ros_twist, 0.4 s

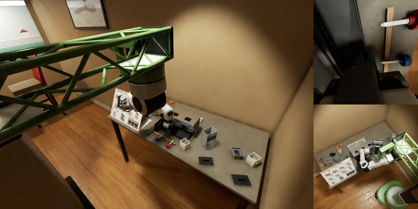R 680 155 33, 5 0 -100, -100 0 -5, 14. Base. Camera -17 -345 890, 62 55 -55, 62 -78 -8

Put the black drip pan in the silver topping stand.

twist: {linear: {x: 0.030, y: 0.001, z: 0.001}, angular: {x: 0.00, y: -0.41, z: 0.01}}
gripper: {position: 0.014}
cmd_vel: {linear: {x: 0.000, y: 0.000}, angular: {z: 0.000}}
